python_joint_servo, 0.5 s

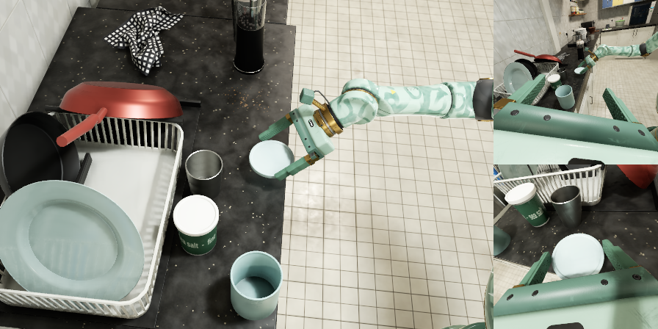R joints 12 42 -11 104 -144 51 -20, 547 -312 960, 77 32 -55, 38 -92 0, 97. L joints 27 67 -22 128 132 -43 124, 408 153 1191, 32 -93 -19, -90 -23 -37, 110. Torso joints 395. Camera 561 341 1806, 4 -59 -81, -99 -10 3
right.servo_j([0.209, 0.738, -0.196, 1.812, -2.513, 0.888, -0.349])
right.gripper.move(0.097)
left.servo_j([0.480, 1.170, -0.381, 2.238, 2.306, -0.747, 2.161])
left.gripper.move(0.110)
torso.move(0.395)

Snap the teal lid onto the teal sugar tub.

right.servo_j([0.473, 0.745, -0.396, 1.906, -2.404, 1.087, -0.464])
right.gripper.move(0.080)
